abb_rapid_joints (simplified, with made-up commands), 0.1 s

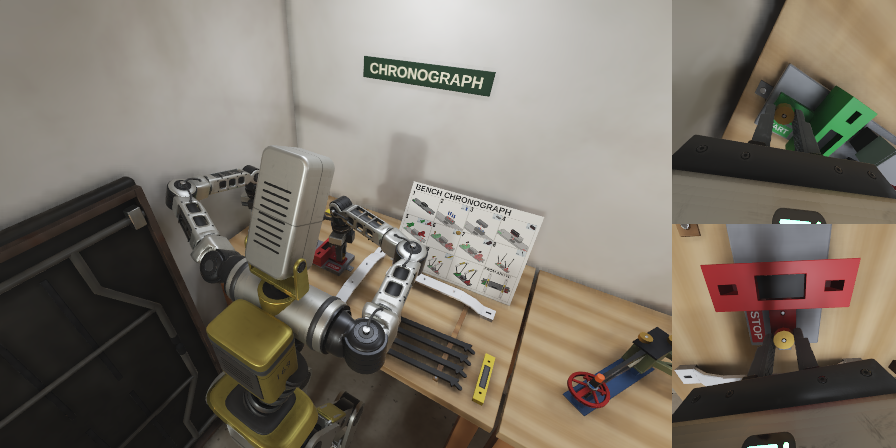R joints 91 -1 -86 76 -91 94 -23, 429 81 53, 1 0 -100, 98 18 1, 27. L joints -42 113 29 85 109 -77 25, 430 478 53, 0 0 -100, 32 -95 0, 25. Torso joints 302. Base. Camera -330 -404 886, 66 44 -61, 55 -84 -1
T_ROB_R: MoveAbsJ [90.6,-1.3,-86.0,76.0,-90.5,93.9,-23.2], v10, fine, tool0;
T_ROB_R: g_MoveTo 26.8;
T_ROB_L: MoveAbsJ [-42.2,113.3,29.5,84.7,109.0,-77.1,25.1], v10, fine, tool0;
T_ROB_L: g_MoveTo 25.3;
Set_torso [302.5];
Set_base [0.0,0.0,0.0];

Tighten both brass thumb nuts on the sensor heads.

T_ROB_R: MoveAbsJ [90.2,-1.4,-86.4,75.8,-90.6,93.6,6.1], v30, fine, tool0;
T_ROB_R: g_MoveTo 19.0;
T_ROB_L: MoveAbsJ [-44.0,112.8,31.4,84.4,108.2,-77.3,-3.5], v80, fine, tool0;
T_ROB_L: g_MoveTo 19.8;
Set_base [-0.2,-0.1,0.0];
